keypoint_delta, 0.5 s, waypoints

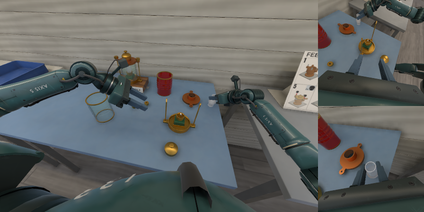R 316 424 512, -27 62 73, 94 -1 35, 29. L -59 297 327, 76 65 8, 11 -1 -99, 47. Base. Head 13 44. Camera 488, 0 70 72, 100 0 0

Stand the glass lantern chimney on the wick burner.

R372379454503500501492499499 L500500500 B500500500
